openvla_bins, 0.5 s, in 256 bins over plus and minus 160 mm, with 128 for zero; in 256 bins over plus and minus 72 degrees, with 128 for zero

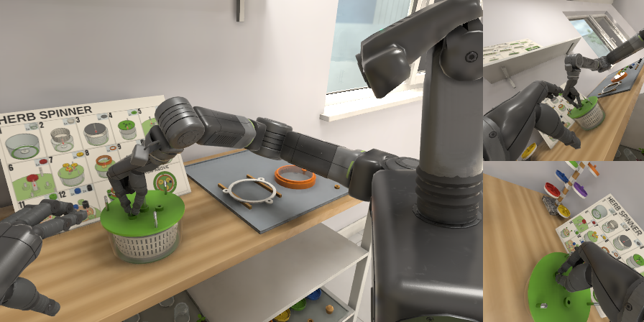R -230 95 647, -8 90 42, -96 -18 21, 0, tips 15 35 125, 17 51 125, 6 45 63, -10 43 56, -22 42 51. L -231 128 408, 10 29 95, -12 95 -27, 96, tips 15 12 123, 21 -106 124, 4 -106 125, -13 -107 122, -28 -104 102. Base. Camera 467, 2 -91 -40

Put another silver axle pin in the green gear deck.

129 132 129 128 128 128 0 128 128 128 128 128 128 128 128 128 128 128 128 128 128 128 128 128 128 128 128 128 255 128 128 128 128 128 128 128 128 128 128 128 128 128 128 128 128 128 128
